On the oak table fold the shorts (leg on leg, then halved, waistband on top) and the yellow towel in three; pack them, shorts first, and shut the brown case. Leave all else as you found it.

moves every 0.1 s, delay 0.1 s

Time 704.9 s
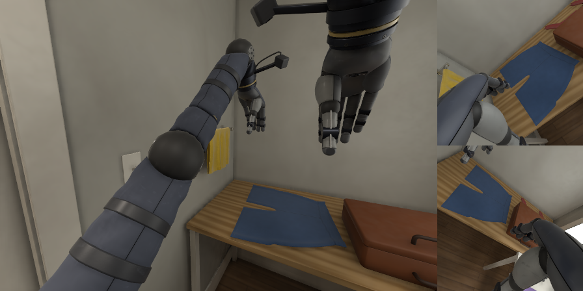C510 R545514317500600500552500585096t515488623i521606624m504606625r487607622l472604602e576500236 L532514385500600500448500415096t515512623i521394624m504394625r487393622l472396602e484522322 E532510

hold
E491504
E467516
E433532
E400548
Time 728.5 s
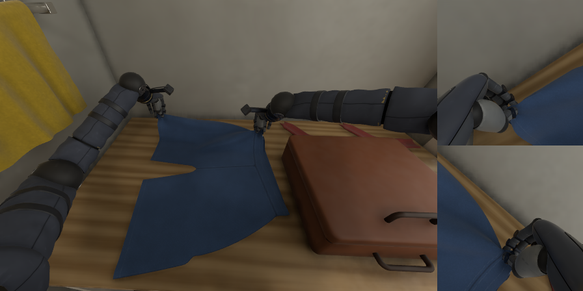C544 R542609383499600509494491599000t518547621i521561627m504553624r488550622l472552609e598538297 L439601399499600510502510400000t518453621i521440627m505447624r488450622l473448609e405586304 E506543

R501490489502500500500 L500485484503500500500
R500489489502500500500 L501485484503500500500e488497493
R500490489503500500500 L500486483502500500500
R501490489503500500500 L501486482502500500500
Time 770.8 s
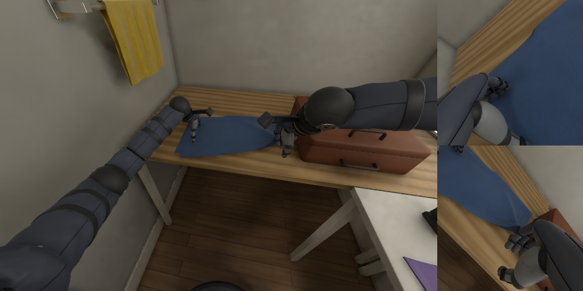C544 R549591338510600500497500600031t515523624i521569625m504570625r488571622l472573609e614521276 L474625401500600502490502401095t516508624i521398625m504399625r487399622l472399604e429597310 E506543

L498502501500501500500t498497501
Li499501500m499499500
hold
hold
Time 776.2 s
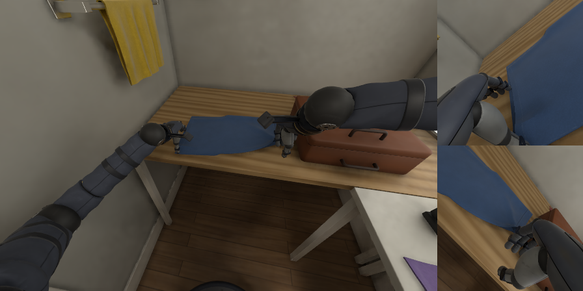C544 R550591338510600500497500600031t515523624i521569625m504570625r488571622l472573609e614521276 L460622382503596529490529405092t514507624i521399625m504399625r487399622l472399604e403608289 E506543

L504488500496502501500t501493502i500503501m500503501r500506500l500505502
L507483500495503501500t502497500i500503500m500504500r500502500l500498499
L509482500495503501500t501494501i500503500m500502500r500504500l500502501
L510483499494503501500t501482501i499509501m500505500l500502501
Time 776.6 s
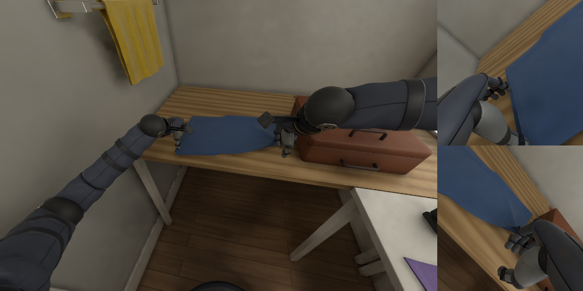C544 R550591338510600500497500600031t515523624i521569625m504570625r488571622l472573609e614521276 L462616382502597523486523404083t515501625i521404626m504403625r487403622l472401605e405604294 E506543

L512486498495503501500t500499499i500504499m500505500r500504500l500505503
L514488498497503500500t500503498i500502499m500505500r500504500l500506503
L516489498498503500500t500505498i500501499m500505500r500504500l500502501
L517490498498503501500t500498499i500505500m500505500r500504500l500505502
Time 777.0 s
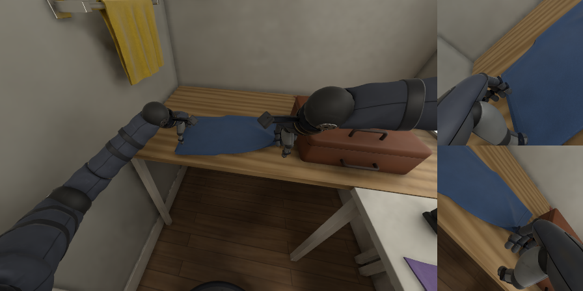C544 R550591338510600500497500600031t515523624i521569625m504570625r488571622l472573609e614521276 L468611381503599517482517403074t515498624i521408625m504408625r487409622l472408608e409601299 E506543

L519491498498503501500t500494500i500506500m500505500r500504500
L520492497497503500500t500494500i500506500m500505500r500505500l500504501
L522492496497503500500t500494500i500505500m500505500r500505500l500504500
L523492496498503501500t500495500i500506500m500505500r500505500l500503500
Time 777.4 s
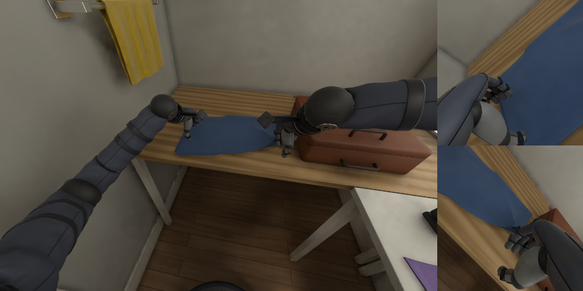C544 R550591338510600500497500600031t515523624i521569625m504570625r488571622l472573609e614521276 L477607379502599513477513404060t515491624i521416625m504415625r487415622l472413609e415599303 E506543

L524493496498502501500t500495500i500505500m500505500r500505500l500504500
L526494497498503501500t500495500i500503500m500501500r500507500l500506500
L528495496498503501500t501481498i500509499m500505499l500506500
L529496496498503500500t500496500i500505500m500505500r500505500
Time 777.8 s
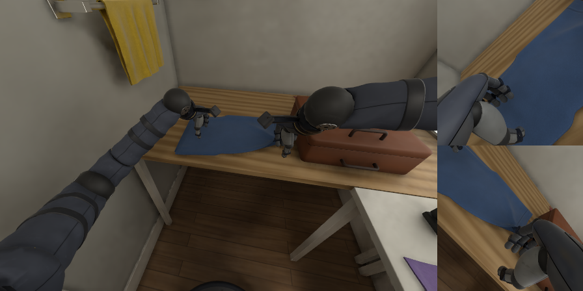C544 R550591338510600500497500600031t515523624i521569625m504570625r488571622l472573609e614521276 L488604378501599510473510404046t515482624i521423625m504419625r487422622l472420609e423597308 E506543

L530496495497503500500t500498500i500504500r500504500l500504500
L531497495497503500500t499501501i500503501m500504501r500506500l500504500e521492509
L530498495498502501500m500505500l500504500
L526499496499502501500t500497500i500503500m500505500l500504500
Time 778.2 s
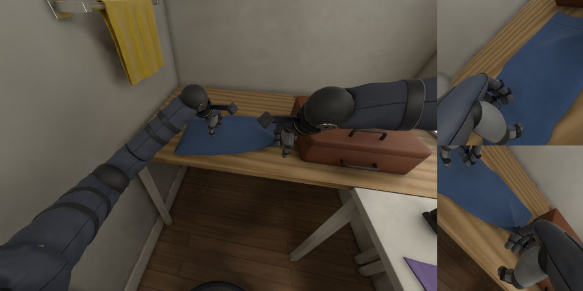C544 R550591338510600500497500600031t515523624i521569625m504570625r488571622l472573609e614521276 L500604376501600506469506405036t515478624i521428626m504426625r487428622l472424609e432595311 E506543

L519499497499502500500t500495499i500504499m500502499
L512500498t501487497i500508498m500503499r500501500
L505500499t500499500i500501500m500501500
Lt500495499i500503500m500503500
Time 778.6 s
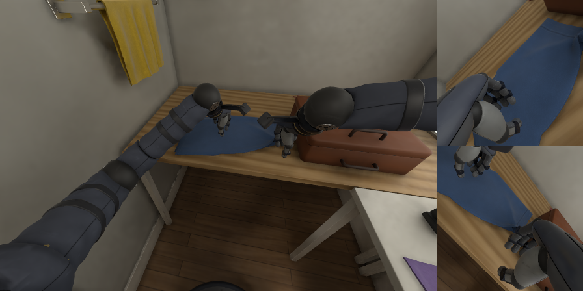C544 R550591338510600500497500600031t515523624i521569625m504570625r488571622l472573609e614521276 L506603375501600505468505406023t516470623i521434624m504430625r487430622l472427609e437594312 E506543

L500500500t499507502i500496501m500500501
hold
L500500500
B507500497
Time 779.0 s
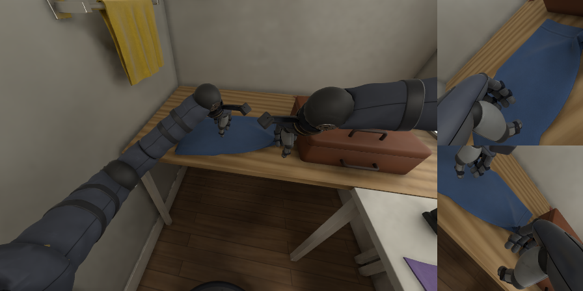C544 R550591338510600500497500600031t515523624i521569625m504570625r488571622l472573609e614521276 L506603375501600505468505405030t515476625i521431625m504430626r487430622l472427609e437594312 E506543

B518500493
B531500488
B543499483
B553499479
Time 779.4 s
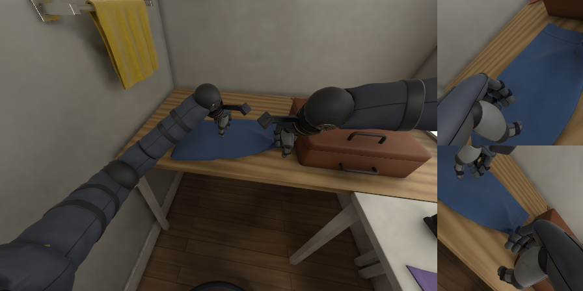C544 R550591338510600500497500600031t515523624i521569625m504570625r488571622l472573609e614521276 L507603375501600506468506406031t515476625i521430625m504430626r487430622l472427609e437594313 E506543

R501501501 L502501501 B559499478
B563499476
B565498474
B563498475
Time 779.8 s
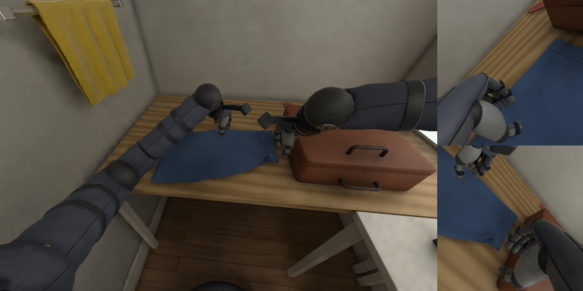C544 R550591338510600500497500600031t515523624i521569625m504570625r488571622l472573609e615521276 L507603375501600505468505406031t515476625i521430625m504430626r487430622l472427609e437594313 E506543

B558499479
B550499483
L498498498 B541499485
R499499498 B529500489
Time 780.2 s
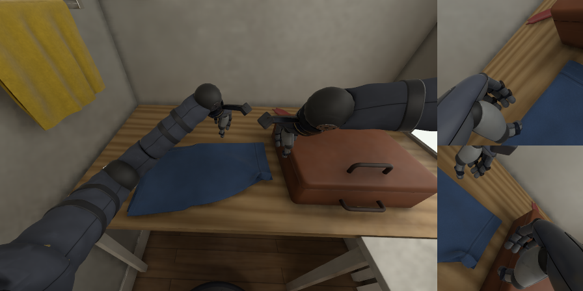C544 R550592338510600500497501600031t515523624i521569625m504570625r488571622l472573609e614521275 L507604375501600505468505405031t515476625i521430625m504430626r487430622l472427609e437594312 E506543

B516500495
hold
hold
hold
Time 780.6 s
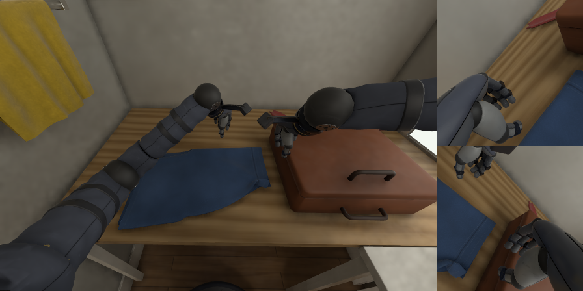C544 R550592338510600500497500600031t515523624i521569625m504570625r488571622l472573609e614521276 L507603375501600505468505405031t515476625i521430625m504430626r487430622l472427609e437594313 E506543

hold
hold
hold
hold
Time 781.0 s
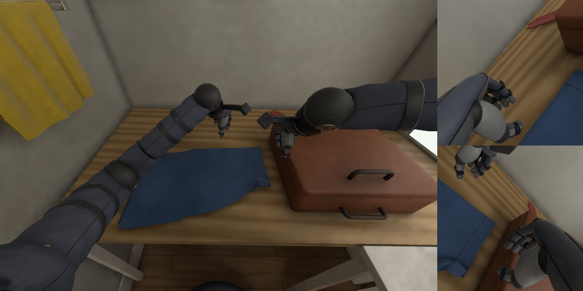C544 R549592338510600500497500600031t515523624i521569625m504570625r488571622l472573609e614521275 L507603375501600505468505405031t515476625i521430625m504430626r487430622l472427609e437594312 E506543

R498500498 L502499499
R497502498500500499500t500499500i500501500l500501500 L506500499r500499500
R494504497 L512501499500501500500
R491506495500501498500i500502500m500501500r500501500 L516500499499501500500i500499500
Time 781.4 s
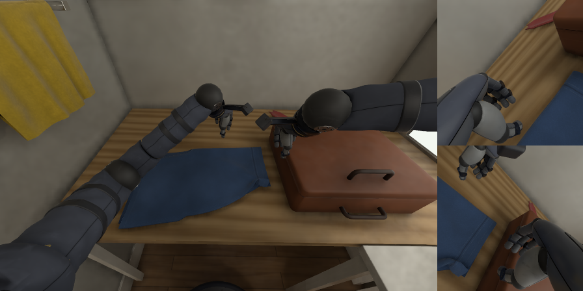C544 R548592338511599500497500600032t515523624i521570625m504570625r488571622l472573609e613520277 L509604375501600505467505406031t514476625i521430625m504430626r487429622l472427609e439594313 E506543

R489507494500501498500t500499500 L520500498499501500500
R488508494500501497500t500498500i500502500m500502500r500502500l500501500 L522501498499501500500t501501500i500499500m500499500l501499500
R488509494500501497500 L523502498500502500500
R489509494500501497500i500502500m500502500r500502500l500502500 L521502498t500501500i500499500r500499500l500499500
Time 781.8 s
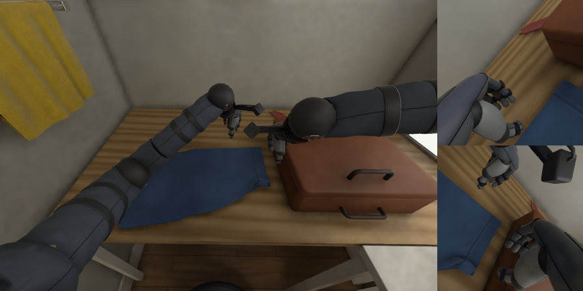C544 R544596335515599500499500600036t515521624i521572625m504572625r488573622l472574609e607519281 L518604374501600504465504406033t515477625i521429625m504429626r487429622l473427609e446593314 E506543

R491510495500500498500i500501500 L520502498499501500500
R493510495500500498500t500498500i500501500m500502500l500502500 L519502498499501500500t500501500m500499500
R495511496500501497500i500501500r500501500 L518503498499502500500
R496511498501501497500 L517504498i500499500l500499500
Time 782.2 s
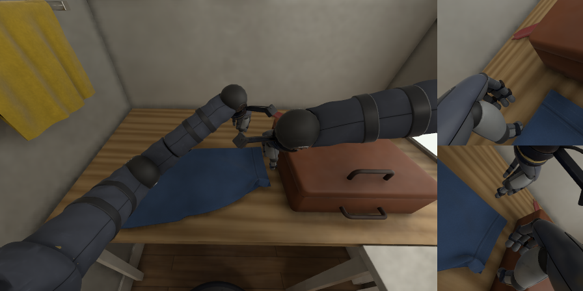C544 R540600333518598500500500600039t515520624i521574625m504574625r488574622l472576609e603520285 L526605373501600502464502407034t515478625i521429625m504428626r487428622l472426609e452591314 E506543

R497511500 L516504498500501500500
R499511500 L514505499500501501500t500501500r500499500
R501512500 L514505499499502500500
R501512500 L513505499499502500500m500499500l500499500
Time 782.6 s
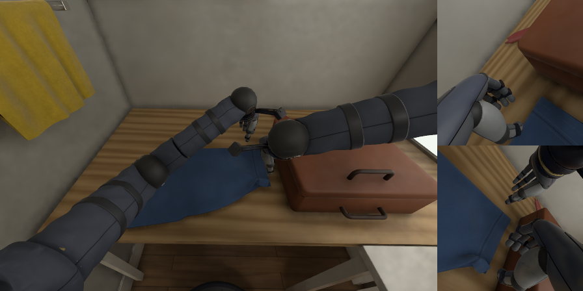C544 R540605333520598501500499600040t514519624i521574625m504574625r488575622l472576609e601522288 L533607373500600501462501408036t515479625i521428625m504428626r487427622l472425609e458591314 E506543

R501513499 L512505498e506496501
R501513499e497504504 L510506499499501500500e503494502
R501513500 L509506499499501500500e503494502
R502513500 L509507499e502495501
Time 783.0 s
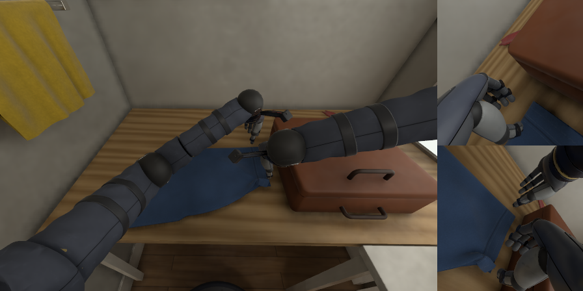C544 R541610333520598501500499600040t514519624i521574625m504574625r488575622l472576609e600524290 L537610372500600500460500408036t515479625i521428625m504427626r487427622l472425609e460589314 E506543

R503514500 L508511499e500496501
R504514500 L507514500e498497501
R504514500 L504515500e499500500
R504512500 L503514500
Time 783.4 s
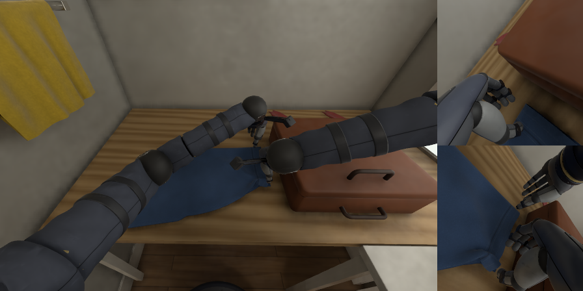C544 R542617333520598500500500600040t514519624i521574625m504574625r488575622l472576609e600527292 L540615372500600500460500408036t515479625i521428625m504427626r487427622l472425609e460587315 E506543

R503508500 L502511500
R502505499 L502507500
R501502500 L501503500
hold
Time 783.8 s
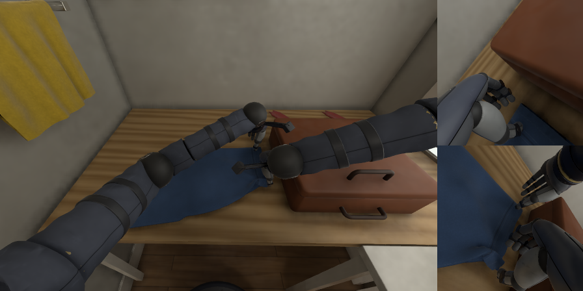C544 R543619333520598501500499600040t514519624i521574625m504574625r488575622l472576609e601529292 L541619372500600500460500408036t515479625i521428625m504427626r487427622l472425609e461589314 E506543

hold
hold
R500501500 L499502500
R500504500 L499504500
R500506501 L500507500500501500500
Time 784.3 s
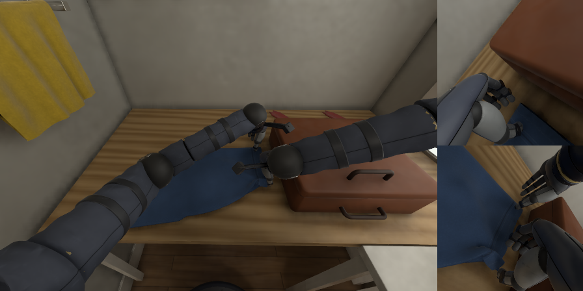C544 R543620333520598501500499600040t514519624i521574625m504574625r488575622l472576609e601530293 L541620372500600500460500408036t515479625i521428625m504427626r487427622l472425609e460590314 E506543

R499508501499500500500 L500509500
R499509501e500509504 L499510500
R500508501e502512503 L499510500
R500506501e504513502 L499508500
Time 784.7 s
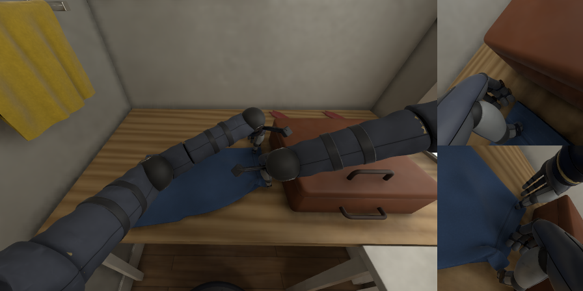C544 R543623334520598500500500600040t514519624i521574625m504574625r488575622l472576609e601533294 L541624372500600500459500409036t515479625i521428625m504427626r487427622l472425609e460591313 E506543

R500505500e503512502 L500506499
Re502507501
R500501500 Lt500501500
hold
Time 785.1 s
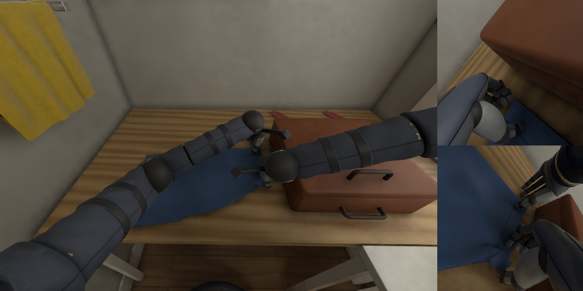C544 R543625334520598500500500600040t514519624i521574625m504574625r488575622l472576609e602536295 L541625372500600500459500409036t515478624i521428625m504427626r487427622l472425609e460592313 E506543

hold
Rt501501500m500499500 Lt500503500i500499500m500499500r500499500
R500502500 L500502500
Ri500499500 Lt501503500
L500503500t501503500
R501502500i500500501
hold
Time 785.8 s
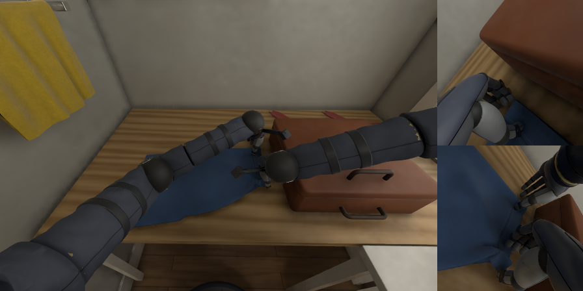C544 R543625334519598500500500600038t515520624i521573626m504574625r488575622l472576609e602536295 L541625372500600500459500409038t515479624i521427625m504426626r487426622l472425609e460592313 E506543

L499503500t501503501
hold
R501503500499500499500i501500500 L500503500t501504501
hold
Rt500503499i500497499r500493500l500493500 L500504500t500499500i500501500m500501499r500506500l500506500
R500502500t500509499i500494499m500498500 Lt501493499i500504499m500503499
